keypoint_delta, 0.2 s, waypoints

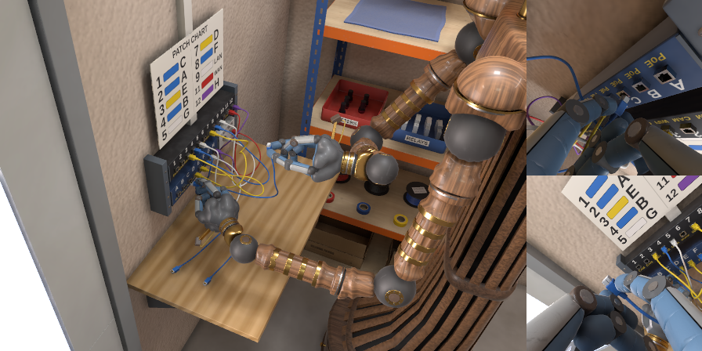R 74 800 1011, -96 4 26, 4 100 -2, 0, tips 0 21 146, 14 1 181, 0 -24 105, -14 1 181. L -142 1042 1117, -51 -2 86, -86 -4 -51, 0, tips 0 -34 116, 13 4 181, -1 7 149, -13 4 181. Base. Camera 1254, 3 66 75, 100 -5 0

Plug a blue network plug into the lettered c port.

R500500500t500505494i488500494m500498507r513500493 L501501504500500501500500500t500499506i490500495m500509491r510500495 B500500500
